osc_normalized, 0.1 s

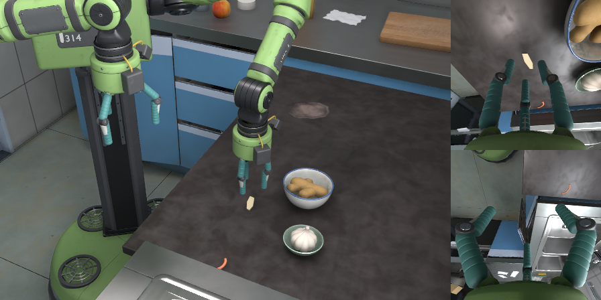R 473 63 282, 0 0 -100, 0 100 0, 102. L 410 323 58, -1 1 -100, 33 94 0, 46. Camera 1298 103 811, -80 14 -59, 18 98 0

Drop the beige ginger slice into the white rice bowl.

[0.000, 0.000, 0.000, 0.000, 0.000, 0.000, -1.00, 0.000, -0.002, -0.027, 0.004, 0.001, -0.007, 0.09]
